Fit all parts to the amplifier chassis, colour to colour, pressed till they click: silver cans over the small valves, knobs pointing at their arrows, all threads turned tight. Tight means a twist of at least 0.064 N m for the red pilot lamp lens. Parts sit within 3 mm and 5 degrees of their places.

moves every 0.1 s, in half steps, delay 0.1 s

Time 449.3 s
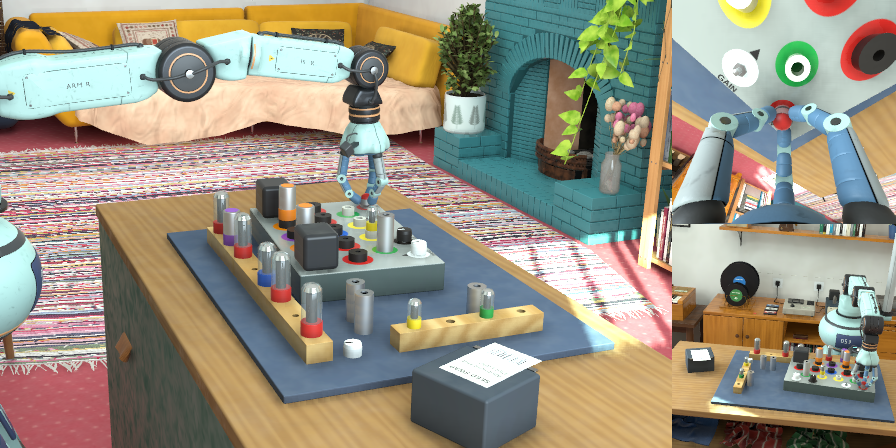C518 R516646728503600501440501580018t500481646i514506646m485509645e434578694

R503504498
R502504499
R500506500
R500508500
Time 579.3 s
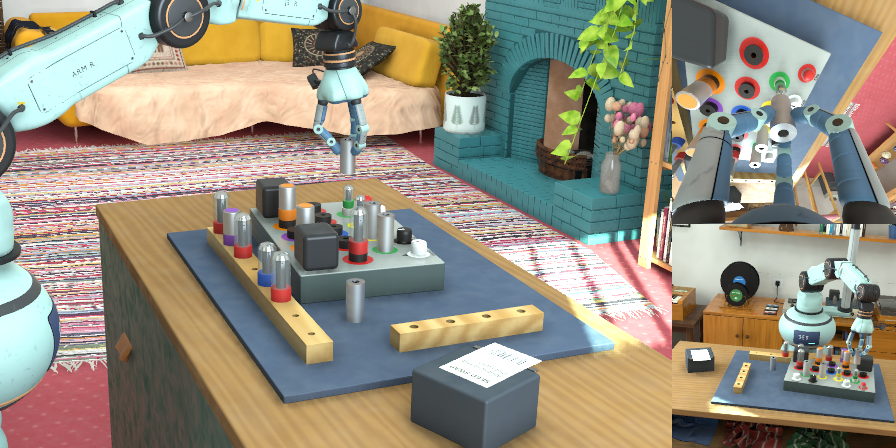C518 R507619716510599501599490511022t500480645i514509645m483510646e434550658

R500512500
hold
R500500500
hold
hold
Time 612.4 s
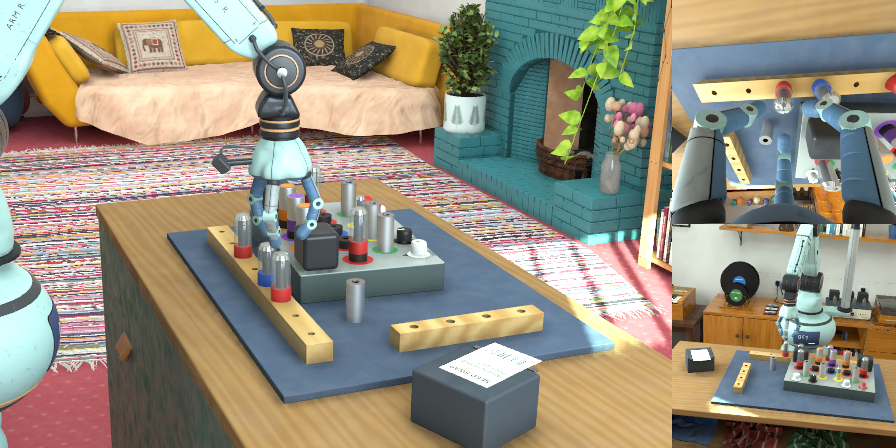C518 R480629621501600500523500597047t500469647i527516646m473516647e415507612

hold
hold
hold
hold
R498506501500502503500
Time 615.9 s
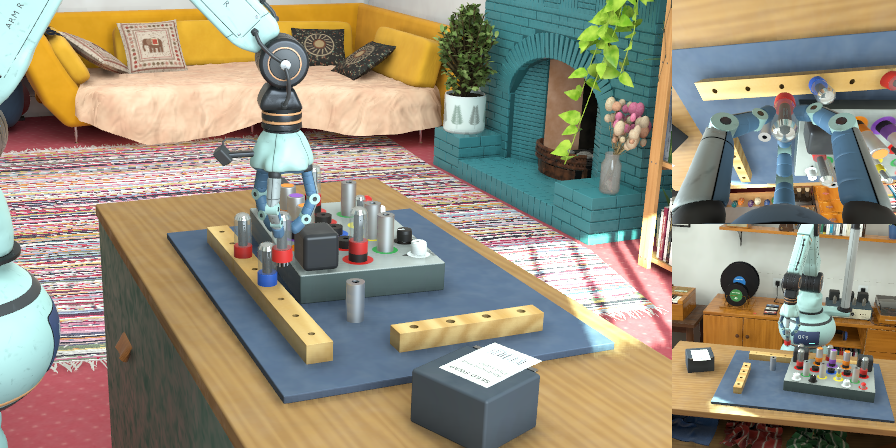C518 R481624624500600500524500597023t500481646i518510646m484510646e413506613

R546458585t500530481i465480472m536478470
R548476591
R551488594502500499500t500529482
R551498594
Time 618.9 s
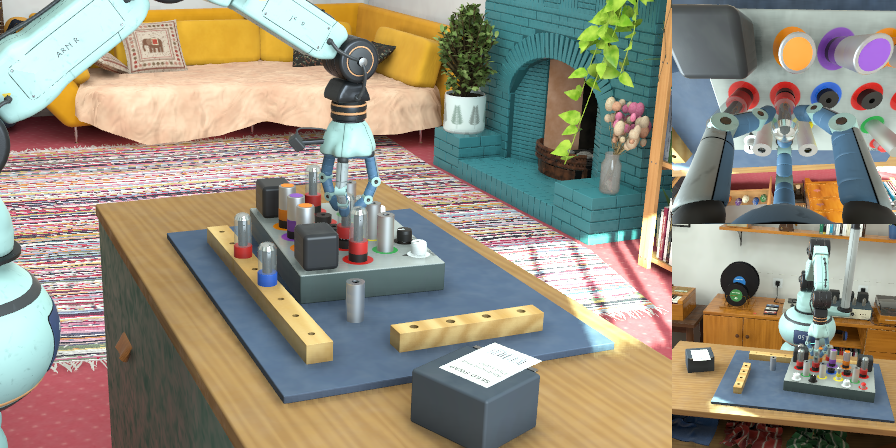C518 R506633670499600501523500597023t500481646i518511646m484510646e435530635

R500510500
R500512500
R500516500498500501500t500524486i470483478m530481478
R500518500t500527484i467481475m533480475
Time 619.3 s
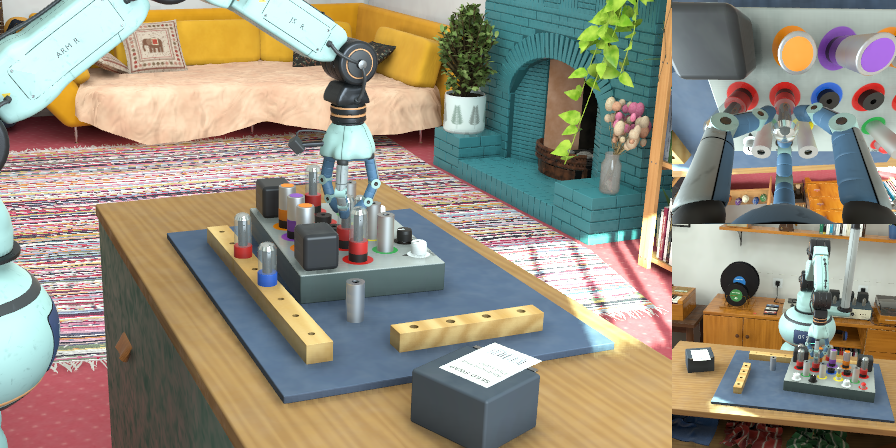C518 R506633670500600501523499597023t500481646i518511646m484510646e436531635

R500522500t500529482i465480472m536478471
R502526499
R501500502500500500500t500529482i466479473m536478470
R503498500
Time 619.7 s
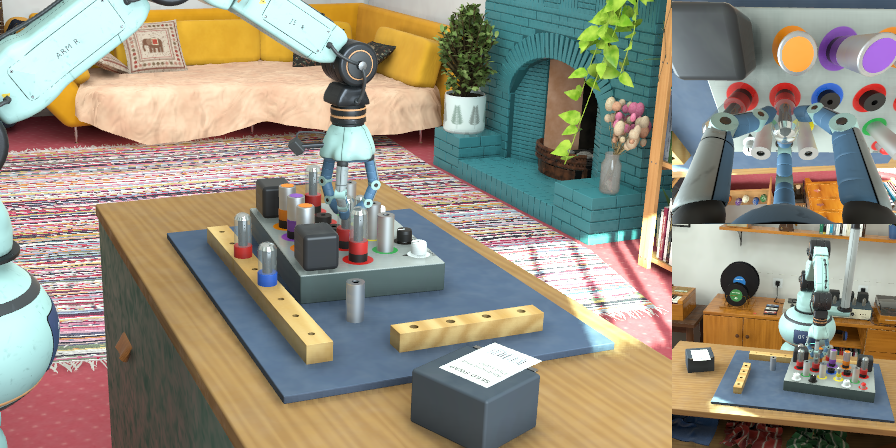C518 R506634670500600500523500597023t500482645i517511645m484510646e436531635

hold
R502500499
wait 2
R502498499
R502494499
hold
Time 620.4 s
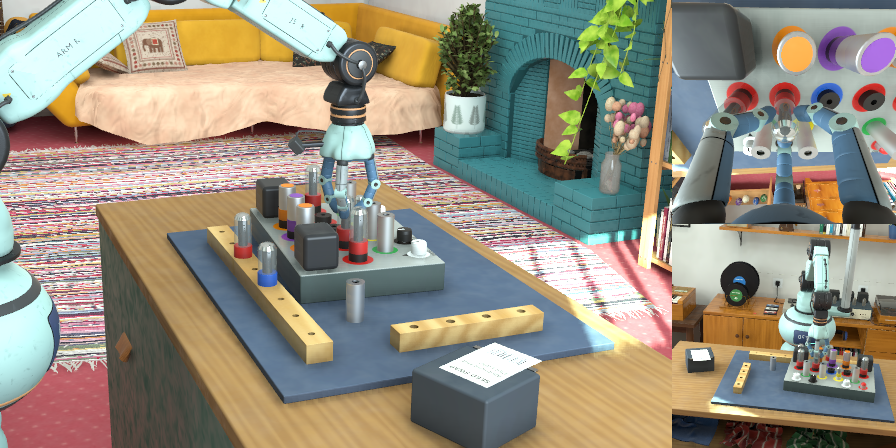C518 R506634670500600500523500597023t500482646i517511645m484510646e436531635

hold
R500500500
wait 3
R500498500t500519490i477487486m524486485
R502496499t500503499i496497499m505497499
R502494499t500498500i501501500m499501500
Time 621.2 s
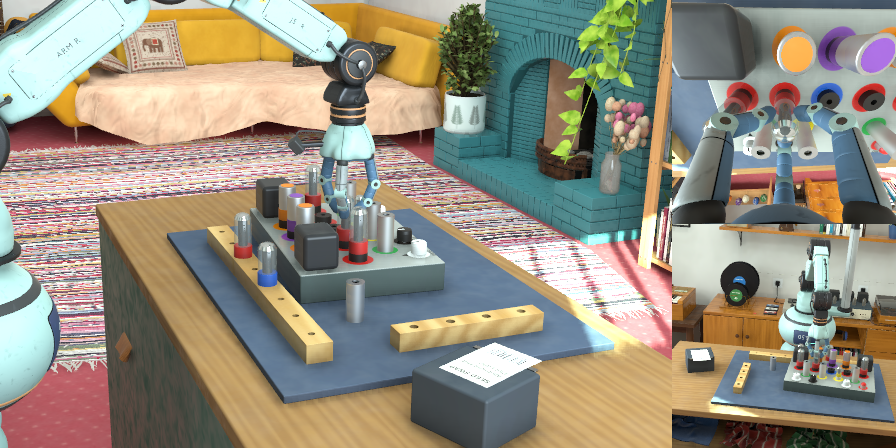C518 R506634670500600500523500597023t500481646i518511646m484510646e436531635

Rt500497500i503501500m497502500
Rt500493499i506503499m493504499
Rt500490500i508505499m490505499
Ri506504500m493503500
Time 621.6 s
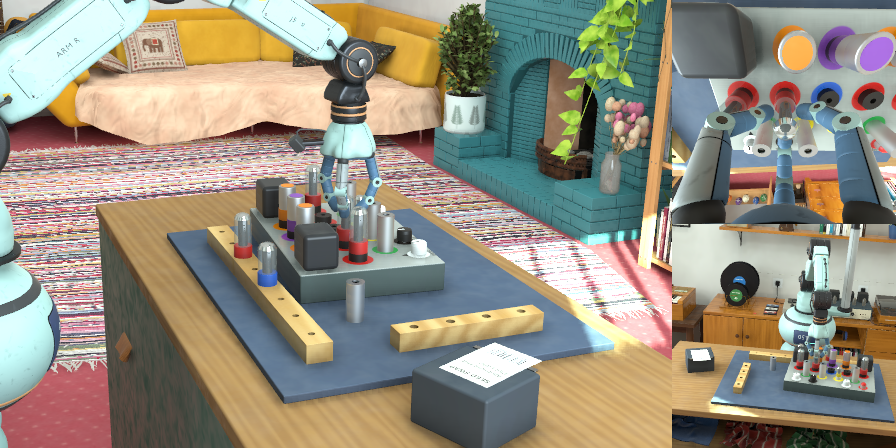C518 R506633670500600500523500597032t500477646i522513646m480512647e436531635

Rt500496501i503501501
hold
hold
R500492500
R499474498
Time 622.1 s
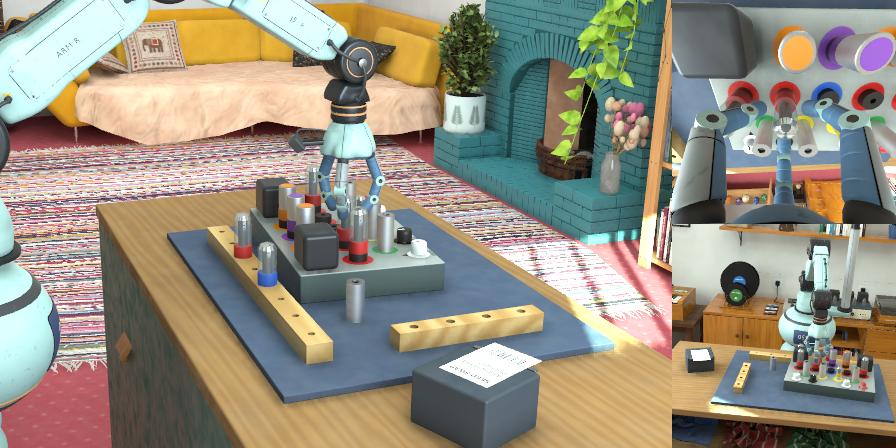C518 R506633670500600500523500597046t500469647i527515647m474515646e435531635

R499456496
R500448487
R500452467500502503500
R502468436
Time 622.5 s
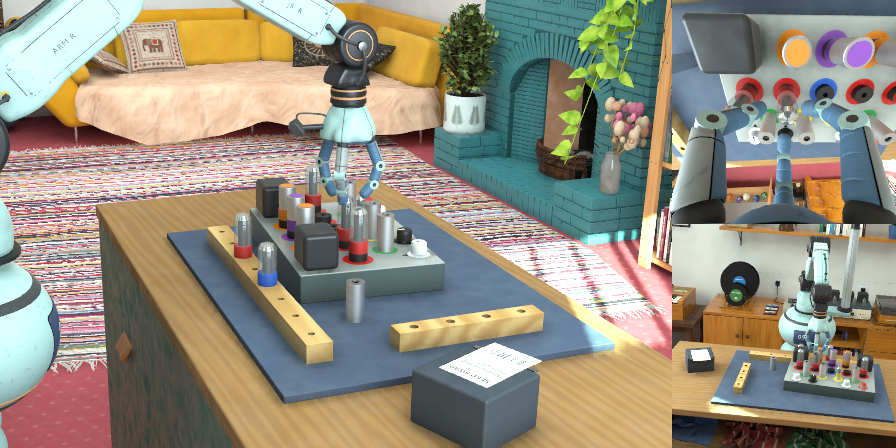C518 R506624668500600500523500597046t500469647i527515647m474515646e433527633

R504484412500500500500
R504496402
R503502400
R503508398
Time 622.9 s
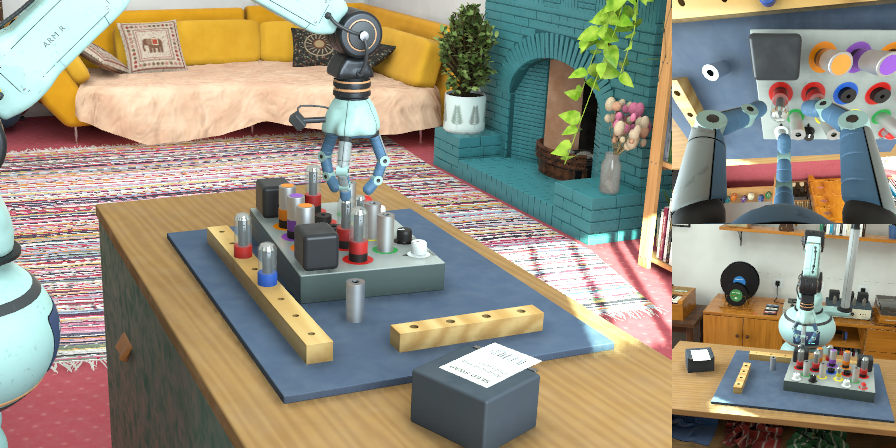C518 R507620651499600501523500597046t500469647i527515647m474515646e431522625

R504518402
R504532405
R502546416
R502562436
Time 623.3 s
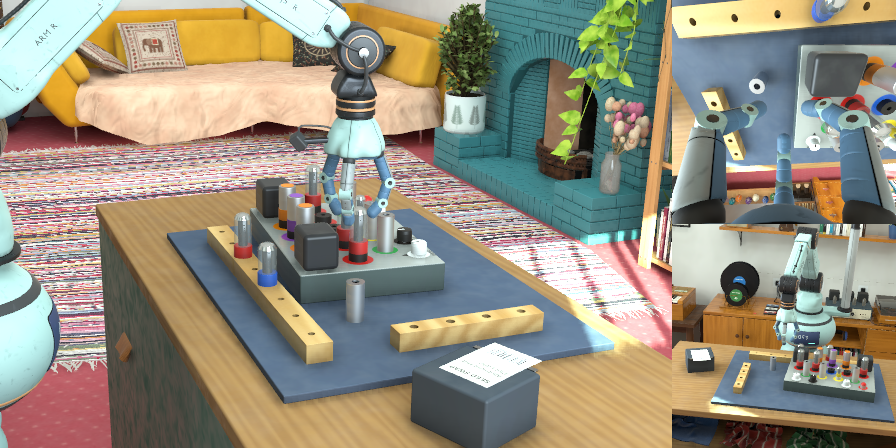C518 R507624629499600501523499597046t500469647i527515647m474515646e432520616

R502568456
R502554479
R501536494
R500522500499500498500
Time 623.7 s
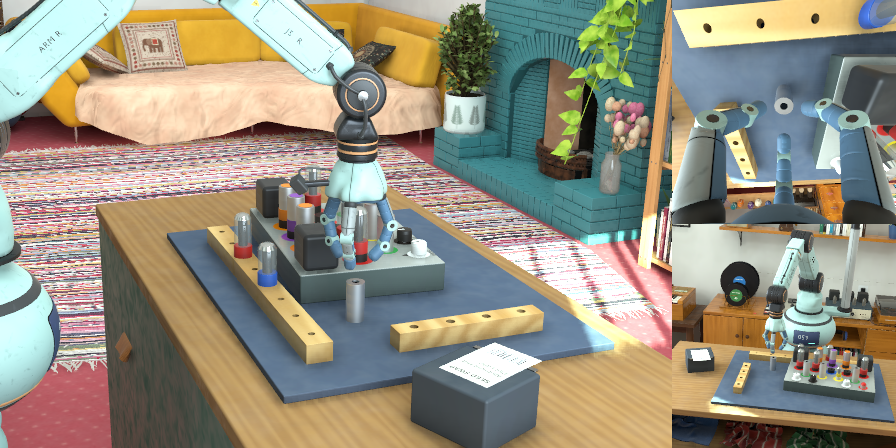C518 R508637619499600501523500597046t500469647i527515647m474515646e437524612

R500514500
hold
hold
hold
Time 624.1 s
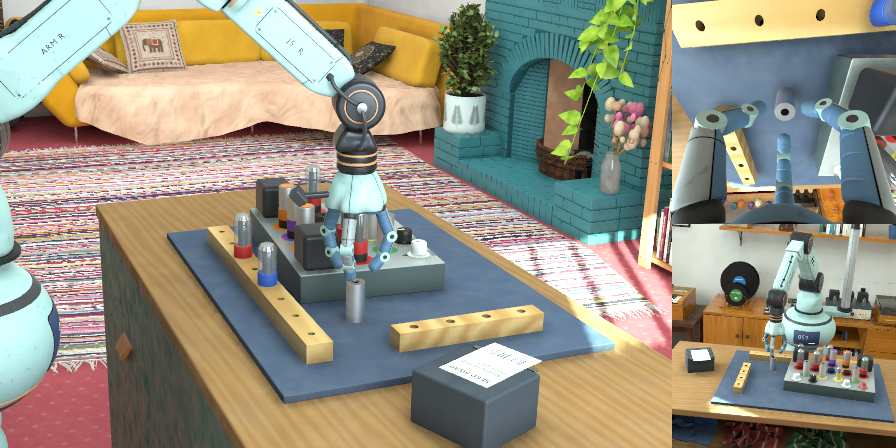C518 R508640619500600500523500597046t500469647i527515647m474515646e438525612

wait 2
R501508502
R502516503
R501526502499500498500
R500534500
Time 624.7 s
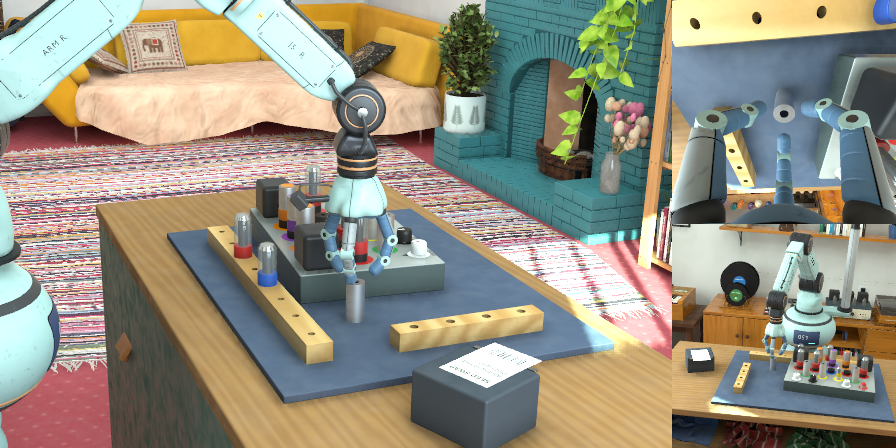C518 R508643619500600500523500597046t500469647i527515647m474515646e439526612

R500534500
R500528500
R500520500
R500512500
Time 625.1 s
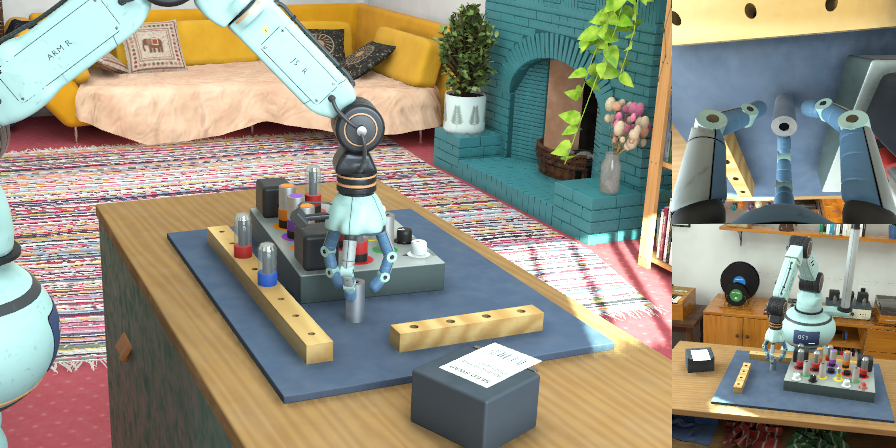C518 R508649619500600500523500597046t500469647i527515647m474515646e441529613

R500506500
hold
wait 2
Rt500505500i495498500m504498500
hold
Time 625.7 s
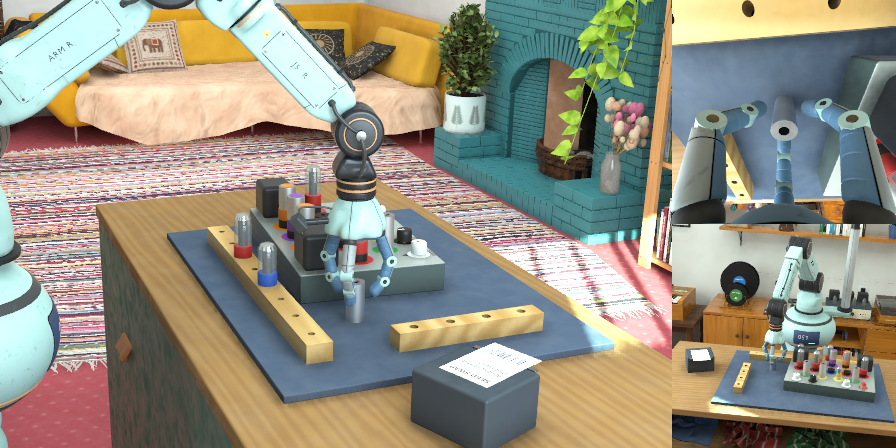C518 R508651619500600500523500597046t500469647i527515647m474515646e442530613

Rt500505500i495498500m504497500
Rt500505500i495497500m504497500
Rt500505500i495497500m504497500
Rt500505500i495497500m504498500
